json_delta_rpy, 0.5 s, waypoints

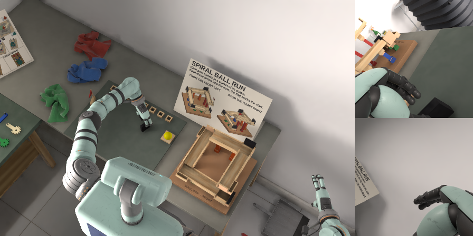R 457 -462 1133, 50 29 -82, 71 41 58, 81, tips 13 -10 103, 18 89 104, 3 90 105. L 515 315 801, 0 0 -100, 31 95 -1, 28, tips 13 -19 105, 18 -60 106, 3 -60 106. Base. Camera -203 -299 2501, 42 25 -87, 53 -85 1

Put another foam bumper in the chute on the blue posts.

{"right": {"position": {"x": -0.3, "y": 0.0, "z": 0.2}, "thumb": {"thumb_x": -0.1, "thumb_y": 0.1, "thumb_z": 0.0}, "index": {"index_x": 0.1, "index_y": -0.1, "index_z": 0.0}, "middle": {"middle_x": 0.0, "middle_y": -0.1, "middle_z": 0.0}}, "left": {"position": {"x": 0.5, "y": 0.0, "z": -1.6}, "rotation": {"roll": 0.2, "pitch": 0.0, "yaw": -0.3}, "thumb": {"thumb_x": -0.1, "thumb_y": -0.1, "thumb_z": 0.0}}, "base": {"forward": 0.1, "left": -0.1, "turn_left": 0.0}}
